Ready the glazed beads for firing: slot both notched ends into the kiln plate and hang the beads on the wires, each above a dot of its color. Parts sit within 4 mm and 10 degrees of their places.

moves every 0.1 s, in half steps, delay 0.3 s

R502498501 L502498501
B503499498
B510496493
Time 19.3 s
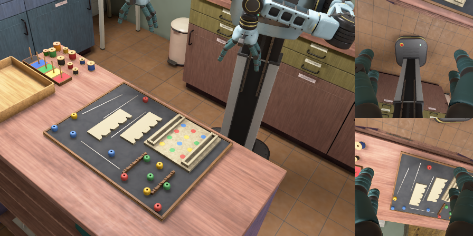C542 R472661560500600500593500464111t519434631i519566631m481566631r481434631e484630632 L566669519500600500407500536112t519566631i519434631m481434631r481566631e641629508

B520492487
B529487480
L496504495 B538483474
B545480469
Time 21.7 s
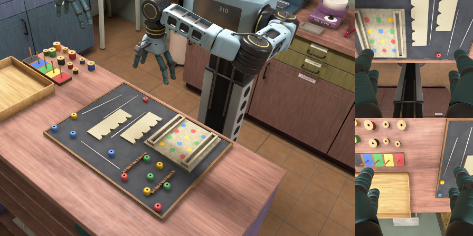C542 R413661561500600500579500439111t519434631i519566631m481566631r481434631e444630627 L491669496501600500421500561112t519566631i519434631m481434631r481566631e560629465

R502520499e499518498 L502520499e496522501
R502538499e499534498 L502538499e498538501
R502552499e500548500 L502554499e498550501
R504556501e500552500 L504558501e498554501
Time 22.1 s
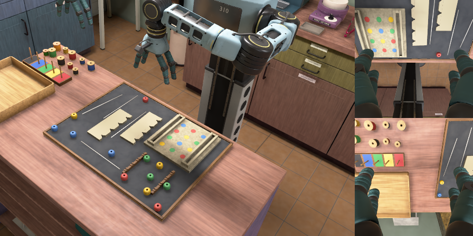C542 R413662561500600500579500439111t519434631i519566631m481566631r481434631e444631627 L491670496500600500421500561112t519566631i519434631m481434631r481566631e560630464

R504554501e500552500 L504556501e498554501
R504552501e500552500 L504554501e498552501
R504550501e499550498 L502552501e498552501
R502548501e499548498 L502548501e498550501
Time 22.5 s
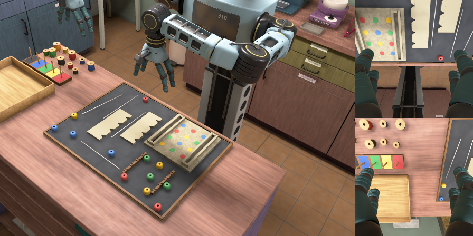C542 R413672561500600500579500439111t519434631i519566631m481566631r481434631e444639628 L491680496500600500421500561112t519566631i519434631m481434631r481566631e560638464

R502544501e499544498 L502544501e497548503
R502548501e499548498 L504548501e498550501
R504546501e499548498 L504548501e498550501
R504540501e499544496 L504540499e499546502
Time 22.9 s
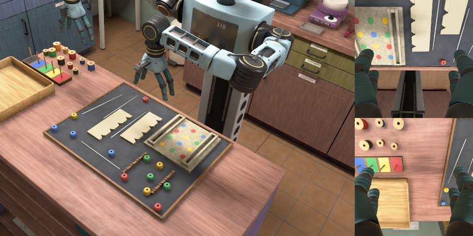C542 R413679561500600500579500439111t519434631i519566631m481566631r481434631e444646628 L491687496500600500421500561112t519566631i519434631m481434631r481566631e560645464

Re499530496 L502524499e497532503
hold
hold
hold
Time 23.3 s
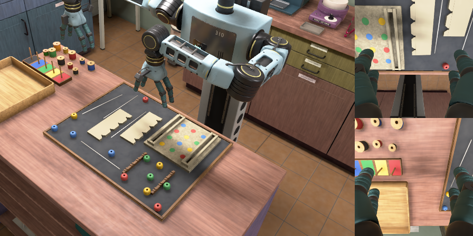C542 R413687561500600500579500439111t519434631i519566631m481566631r481434631e444656627 L491695496500600500421500561112t519566631i519434631m481434631r481566631e560654464

hold
hold
R502494499t500504500i500496500m500496500r500504500 L510496497504500505500t500495500i500505500m500505500r500495500
R504486499500498500500t500512500i500488500m500488500r500512500 L519494492510500512500t500488500i500512500m500512500r500488500
R507478494500492500500t500512500 L531488487517500522500t500488500i500512500m500512500r500488500
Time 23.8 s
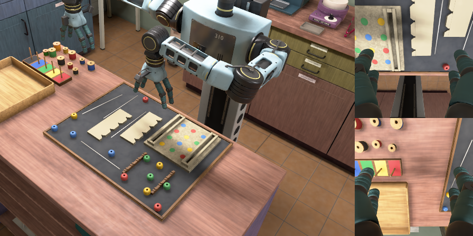C542 R413687561500600500579500439111t519434631i519566631m481566631r481434631e444656627 L491696496500600500421500561112t519566631i519434631m481434631r481566631e560655465

R511472486500484500500t500511500i500489500m500489500r500511500 L544484479524500531500t500489500i500511500m500511500r500489500
R515472475500472500500t500511500i500490500m500490500r500510500e492482479 L558478470531500541500t500489500i500511500m500511500r500489500
R519474465500460500500t500511500i500489500m500489500r500511500 L567476466539500549500t500489500i500511500m500511500r500489500
R522482456500448500500t500501500i500495500m500495500r500505500 L572474462542500552500t500489500i500511500m500511500r500489500
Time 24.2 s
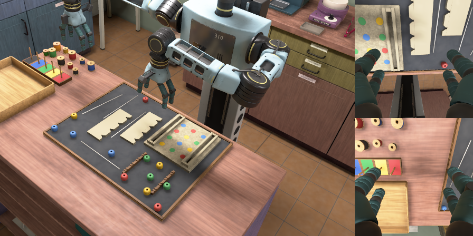C542 R413685561500600500581500441093t519446631i519555632m481555632r481445632e444655627 L494694495492600506421490561093t519554631i519445631m481445631r481555631e565656462

R525490449500438500500t500506500i500489500m500489500r500511500 L569478465543500554500t500489500i500511500m500511500r500489500
R528496446498432501500t500503500i500497500m500497500r500503500 L557486473537500548500t500489500i500511500m500511500r500489500
R527498444498428501500i500497499m500497499r500503499 L541498484531500541500t500488500i500511500m500511500r500489500
R527498442498428501500t500508499i500488499m500488499r500512499 L521508494524500531500t500488500i500512500m500512500r500488500
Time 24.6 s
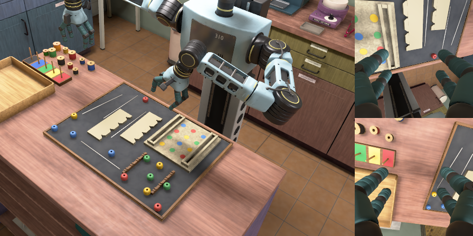C542 R416681555501600500592500462075t519454632i519546632m481546632r481454632e442652623 L504690489466590527429456555068t519541631i519457631m481457631r481543631e588664454

R527500442500428500500t500518497i500472495m500472495r500528495 L507516502516500520500t500489500i500512500m500512500r500488500
R527500442500428500500t500499500i500502500m500502500r500498500e495468456 L498518507510500512500t500494500i500511500m500511500r500489500
R527500442498428501500e497468455 L493518510t500496500i500506500m500506500r500494500
R529498442498428501500 L494512508t500496499i500505499m500505499r500495499
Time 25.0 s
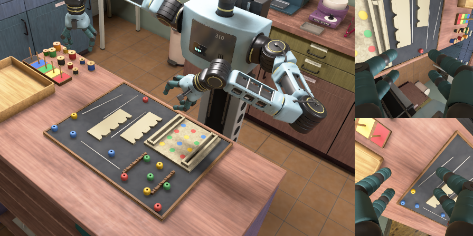C542 R421681544500600500600500508049t519466631i519531631m481531631r481469631e440646615 L509690487445573542442431545037t519525631i519472632m481472632r481528632e612674455

R529500443498428501500 Lt500499500i500502500m500502500r500498500
R529502443498428501500
R527508442498428501500 Lt500501500
R527516442498428501500
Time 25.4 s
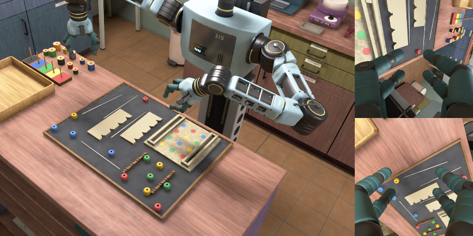C542 R425681534500600501588500548065t519459631i519540631m481540631r481460631e440641607 L508692488444571543444429543025t519520631i519479631m481479631r481521631e612676456

R529528442500428500500
R529540442499428498500
R529552442499428498500e499500446
R527560442498426499500e499506446
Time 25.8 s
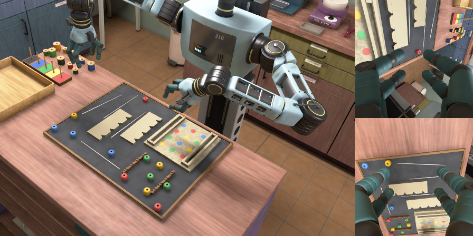C542 R429684524500600500560500580066t519459631i519541631m481541631r481459631e439639599 L508692488444571543444429543026t519521631i519479632m481479632r481521631e612676456

R527564442498428501500
R527566444498428501500
R527568444498428501500
R527570442498428501500
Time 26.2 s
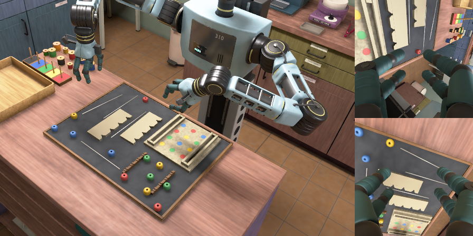C542 R433692515500600501527499596066t519459631i519541631m481541631r481459631e439639592 L508692488444571543444429543026t519521631i519479632m481479632r481521631e612676456

R527570442498428501500
R527568442498428501500
R527568444498428501500
R527568444498428501500
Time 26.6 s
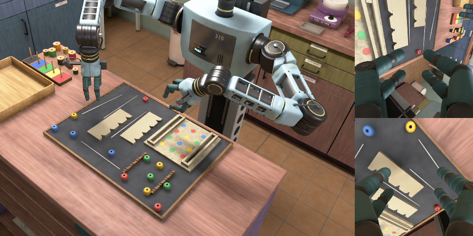C542 R438705503500600501480499598066t519459631i519541631m481541631r481459631e439644580 L508692488444571543444429543026t519521631i519479632m481479632r481521631e612676456

R526566447498430501500
R523558451498438499500
R519548459498448501500
R514536471498462501500
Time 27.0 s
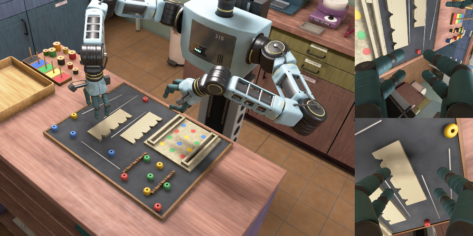C542 R443716494500600501441499581066t519459631i519541631m481541631r481459631e441649569 L508692488444571543444429543026t519521631i519479632m481479632r481521631e612676456

R511526480498472501500e511510474
R507514490
hold
hold
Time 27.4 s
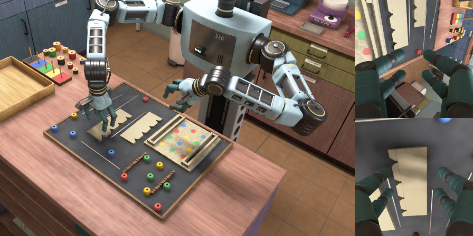C542 R445724487500600501422500563066t519459631i519541631m481541631r481459631e443653563 L508692488444571543444429543026t519521631i519479632m481479632r481521631e612676456

hold
hold
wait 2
R501496504 L501498504
hold
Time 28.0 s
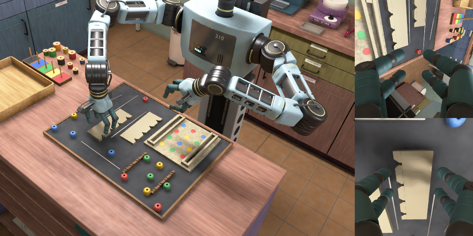C542 R446724487500600500421500561066t519459631i519541631m481541631r481459631e443653562 L508692488444571543444429543026t519521631i519479632m481479632r481521631e612676456

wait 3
R501506502
R499514502
R499524502
R499530502
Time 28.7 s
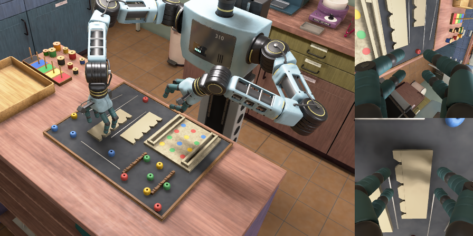C542 R446724487500600500421500561066t519459631i519541631m481541631r481459631e443653562 L508692488444571543444429543026t519521631i519479632m481479632r481521631e612676456

R501530502
R501526502
R501518502
R501512502
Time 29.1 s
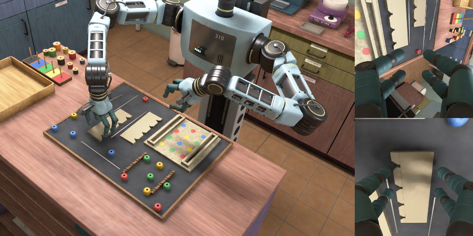C542 R445728487500600500421500561066t519459631i519541631m481541631r481459631e443655562 L508692488444571543444429543026t519521631i519479632m481479632r481521631e612676456

hold
hold
hold
Rt500505500i500495500m500495500r500505500
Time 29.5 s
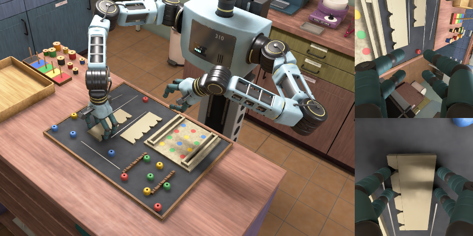C542 R445731487500600500421500561066t519459631i519541631m481541631r481459631e443656561 L508692488444571543444429543026t519521631i519479632m481479632r481521631e612676456

hold
Rr500505500
Rt500505500i500495500m500495500r500505500
R501502502500502500500t500500499i500495500m500495500r500505500
Rt500501500i500498500m500498500r500502500
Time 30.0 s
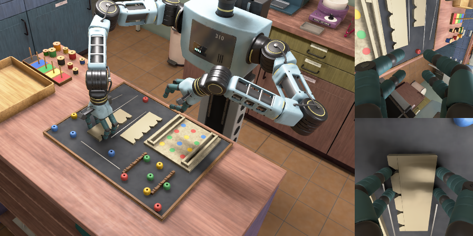C542 R445731487500600500421500561060t519462631i519539631m481539631r481462631e443656561 L508692488444571543444429543026t519521631i519479632m481479632r481521631e612676456

Rt500507499i500488499m500488499r500512499
Rt500515498i500478496m500478496r500522496
Rt500518497i500471494m500471494r500529493
hold
Rm500473493
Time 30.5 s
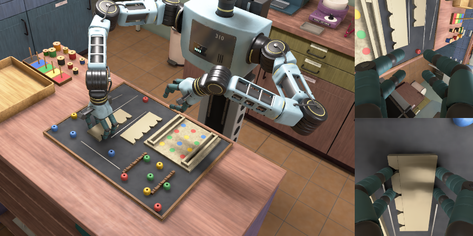C542 R445731487500600500421500561058t519463631i519538631m481538631r481463631e443656561 L508692488444571543444429543026t519521631i519479632m481479632r481521631e612676456

Ri500473493
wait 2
R502496501500498500500
R502490501
R505478503499498498500
R511464503496498495500
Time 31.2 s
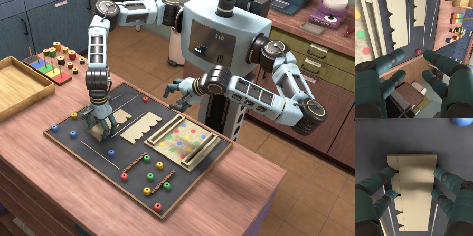C542 R445731487500600500421500562053t520466631i519535631m481535631r481465631e443656561 L508692488444571543444429543026t519521631i519479632m481479632r481521631e612676456

R528452502490500486500
R546442501483500478500
R571438500473500464500
R590438501466500454500
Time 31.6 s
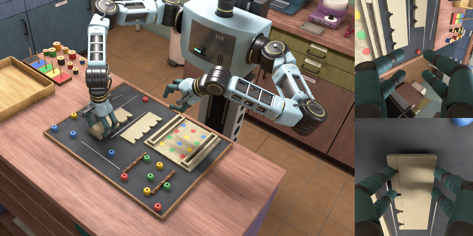C542 R447727487503600498421503561053t520466631i519535631m481535631r481465631e442655563 L508692488444571543444429543026t519521631i519479632m481479632r481521631e612676456

R604440501459500445500
R613440500458500442500
R613440496461500445500e483526555
R607442494464500450500e488526539
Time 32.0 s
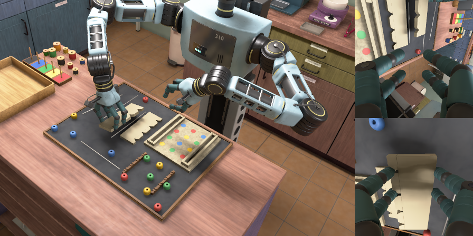C542 R461718486525595480424532557053t520466631i519535631m481535631r481465631e438655573 L508692488444571543444429543026t519521631i519479632m481479632r481521631e612676456

R591446490471500458500e494518523 L502500501
R573452487478500469500
R550464487488500481500
R531472491493500490500
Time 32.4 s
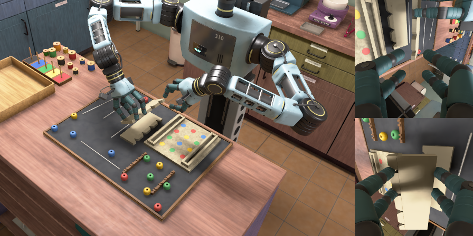C542 R479708484550578461438563547053t520466631i519535631m481535631r481465631e436659581 L508692488444571543444429543026t519521631i519479632m481479632r481521631e612676456

R517484495
hold
hold
hold
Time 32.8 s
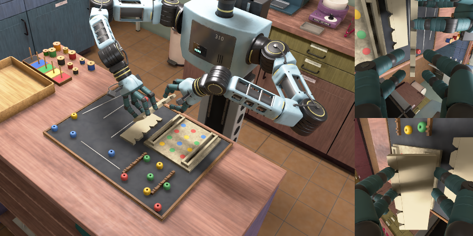C542 R486703482556571457443570543053t520466631i519535631m481535631r481465631e436660580 L508692488444571543444429543026t519521631i519479632m481479632r481521631e612676456

R501498502501500498500i501474494m501474494r501527493
Ri501474494m501474494r501527493
Ri501474494m501474494r501527493
Ri501474493m501474493r501527493
R501496504i501474493m501474493r501527493 L499502504
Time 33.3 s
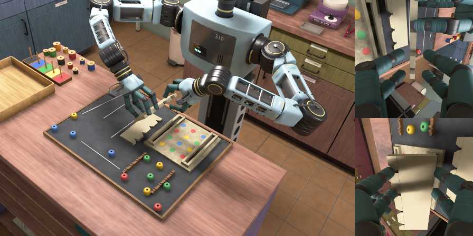C542 R486703482556571457444571543053t520466631i519535631m481535631r481465631e436660580 L508692488444571543444429543026t519521631i519479632m481479632r481521631e612676456

Ri501474493m501474493r501527493 L497506505
Ri501474494m501474494r501527493 L490516509
Ri502474494m502474494r502527493 L485524513501500502500
Ri502474494m502474494r502527493 L480530518
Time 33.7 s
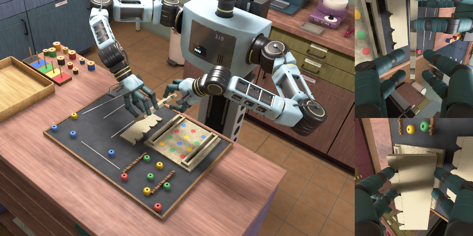C542 R486703482557570457444571543053t520466631i519535631m481535631r481465631e436660580 L508693488444571543444429543026t519521631i519479632m481479632r481521631e612676456

Ri502474494m502474494r502527493 L478532519499502502500
Ri502474494m502474494r502527493 L479530521
Ri502474493m502474493r502527493 L480526518
Ri502474493m502474493r502527493 L486520515
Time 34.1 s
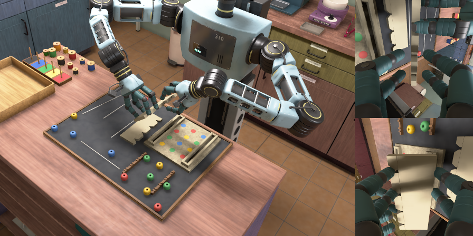C542 R486703482556570457444571543053t520466631i519535631m481535631r481465631e436660580 L505697491444570543445429543026t519521631i519479632m481479632r481521631e609678456

Ri502474494m502474494r502527493 L491514511
Ri502474494m502474494r502527493
Ri502474494m502474494r502527493 L499502504
Ri502474493m502474493r502527493
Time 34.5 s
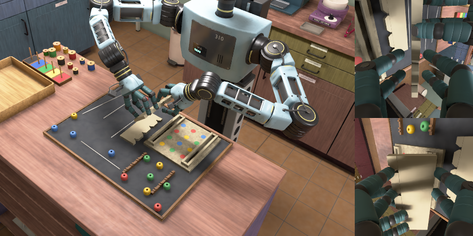C542 R486703482556570457444571543053t520466631i519535631m481535631r481465631e436660580 L502701493444570544445429544026t519521631i519479632m481479632r481521631e606680455

Rt498515497i502474493m502474493r502527493
Ri502474494m502474494r502527493
Ri502474494m502474494r502527494
Ri502474494m502473494r502526494 Lt500495500i500506500m500506500r500494500
Ri502474493m502473493r502526493
Ri502474494m502473493r502526493 Lt500495500i500506499m500506499r500494499
Ri502474494m502473493r502526493 Lt500495500i500506499m500506499r500494499
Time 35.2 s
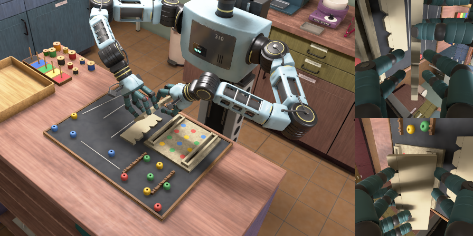C542 R486703482557570457444571543053t519466631i519535631m481536631r481465631e436660580 L501702493443570543445429544026t519521631i519479632m481479632r481521632e606680455

Ri502473493m502473493r502526493 Lt500495500i500506500m500506500r500494500
Ri502473493m502473493r502526493 Lt500495500m500505500
Ri502473494m502473493r502526493 Lt500500499i500505500m500502500r500501500
Ri502473494m502473493r502526493 Lt500496499i500505498m500505498r500494498
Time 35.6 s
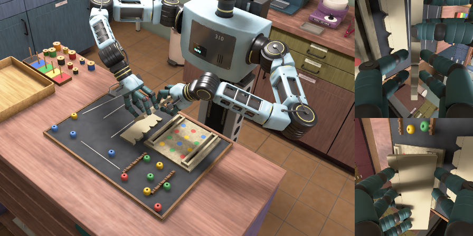C542 R486703482557570457444571543053t519466631i519535631m481536631r481465631e436660580 L501702493443570543445429544012t519514631i519486631m481486631r481514631e606680455

Ri502473494m502473493r502526493 L501500502t500490496i500514493m500515493r500484493
Ri502473494m502473493r502526493 Lt500484493i500522488m500523488r500475487
Ri502473494m502473493r502526493 Lt500483491i500524486m500525486r500475485
Ri502473494m502473493r502526493 Lt500484492r500476486
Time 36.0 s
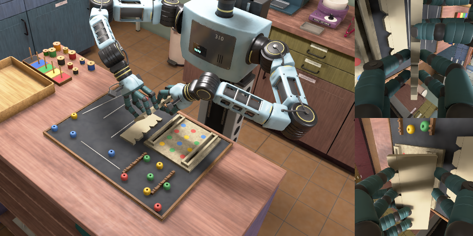C542 R486703482556570457444571543053t519466631i519535631m481536631r481465631e436660580 L501702493443570543445429544006t519512631i519490631m481489631r481511631e606680455

Ri502473494m502473493r502526493
R501498502t499507499i501486498m501486498r501514498 Lr500476487
Rt500501500i500501500m500499500r500499500
R501498502502502499500t500498500i500502500m500502500r500498500
Rt500496500i500504500m500504500r500496500
R499496504t500490500i500509500m500509500r500490500
R496490507500498500500t499489500i500509500m500509500r500489500
R486480515498498501500t500493500i500505500m500505500r500493500
R474470524t500498500r500498500
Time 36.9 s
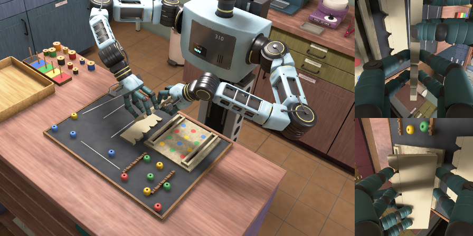C542 R486703482556571457445571544061t519462631i519539631m481540631r481462631e436660580 L501702493444570543445429544005t519511630i519490631m481490631r481510631e606681456

R457462538
R440460551
R426460559
R419464565
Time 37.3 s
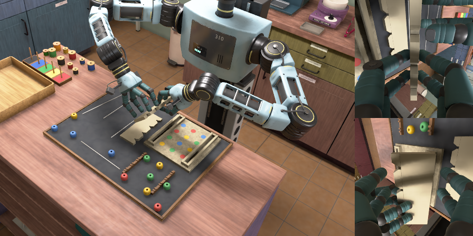C542 R484700484556570457444571543075t519454631i519546631m481546631r481454631e436659582 L501702493444570544445429544005t519511630i519490631m481490631r481510631e606681456

R426472561
R441480549
R462488532
hold
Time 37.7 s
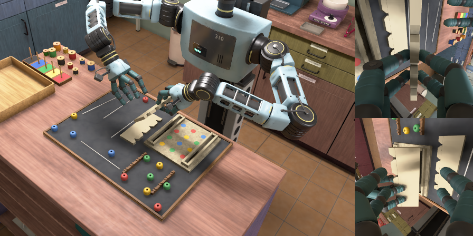C542 R471693494556570456444571543075t519454631i519546631m481546631r481454631e435659596 L501702493444570544445429544005t519511630i519490631m481490631r481510631e606681456

R494498508
hold
hold
hold
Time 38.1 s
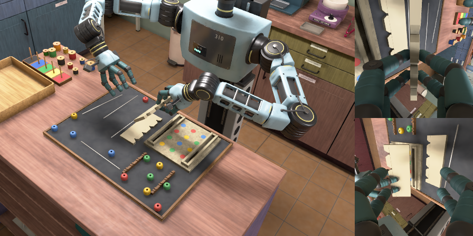C542 R464691499556570457444571543075t519454631i519546631m481546631r481454631e435660599 L501702493444570544445429544005t519511630i519490631m481490631r481510631e606681455

R502498501
hold
R504498499
hold
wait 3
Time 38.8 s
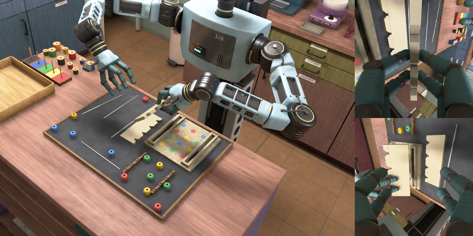C542 R464691499556570457444571543075t519454631i519546631m481546631r481454631e435660599 L501702493444570544445429544005t519511630i519490631m481490631r481510631e606681455

R506508498504500505500t500506500i500495500m500496500r500504500 L513498496497500497500
R510518493508500512500e500486477 L524500489493500490500
R518534484515500523500i500495500m500495500r500504500 L542504479486500481500
R524548476522498531500t500502500m500498500 L560508470481500472500
R532568466531498541500t500508500i500488500m500489500r500511500 L580512460474500462500
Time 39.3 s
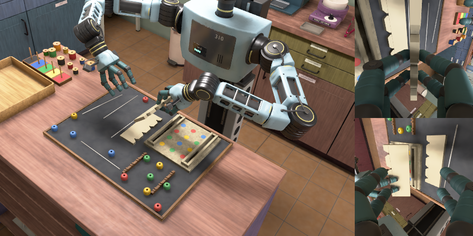C542 R464691499556571457444571543073t519455631i519545631m481545631r481455631e435660599 L502702493444571543445429544005t519511630i519490631m481490631r481510631e606680455

R536582460537498548500t500500501i500499500m500498500r500502500 L594512450469500453500
R539592455539498555500t500499500 L604514442466502448500
R539594455539498555500 L608516441463502444500t500486494i500525486
R536586458536498552500 L603520447466502448500
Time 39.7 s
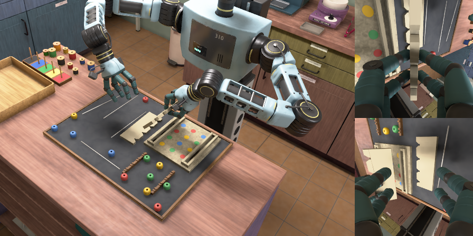C542 R467699495545583467434556550061t519461631i519539631m481540631r481460631e435656590 L510704489455582536435442550005t519511630i519490631m481490631r481510631e608676455

R532572466530498545500e558486379 L592522452467502451500e506476498
R524554476523498535500e552490408 L574522462474500460500
R516538485516498525500 L556520471478500469500
R510520491 L537516483486500481500
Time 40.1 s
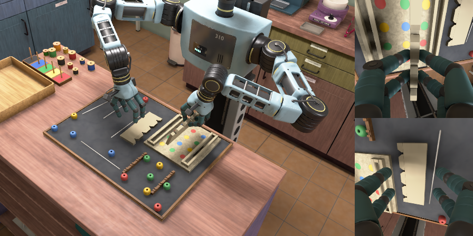C542 R473717487514599491420517558062t519460631i519539631m481539631r481460631e443652563 L530708477486598517422478559005t519511630i519490631m481490631r481510631e612670455

R504510499502500508500 L519512494493500490500
L508506500
hold
hold
